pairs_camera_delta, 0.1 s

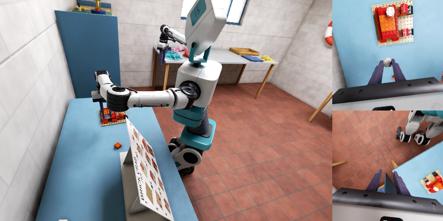R -39 -404 1346, -12 81 58, -38 50 -78, 42. L -367 29 985, -11 81 58, 91 -15 39, 30. Base. Camera 1533, 12 -81 -58

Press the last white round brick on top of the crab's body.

R: position x=+0 y=+0 z=+0 rotation rx=-0.1 ry=+0.0 rz=+0.0 | L: position x=-6 y=-33 z=+47 rotation rx=+0.4 ry=+0.3 rz=+0.5 grip=-30
